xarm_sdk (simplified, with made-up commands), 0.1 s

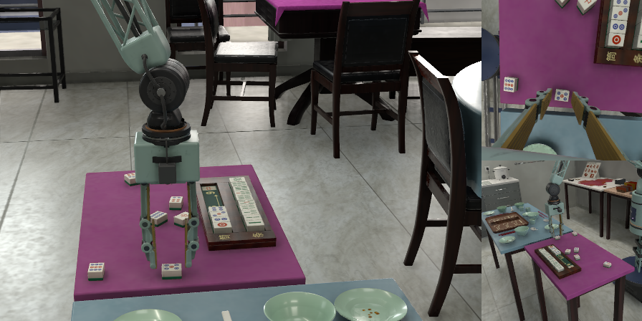R 793 218 49, 0 0 -100, 92 38 0, 55. Base. Camera 1344 -1051 736, -29 90 -34, 95 31 0
arm.set_servo_cartesian([793.0, 218.2, 48.6, 180.0, 0.0, 112.6])
arm.set_gripper_position(263)
base.move(0.0, 0.0, 0.0)

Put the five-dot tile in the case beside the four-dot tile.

arm.set_servo_cartesian([793.0, 218.2, 38.6, 179.9, 0.1, 112.6])
arm.set_gripper_position(70)
base.move(0.0, -0.2, 0.0)
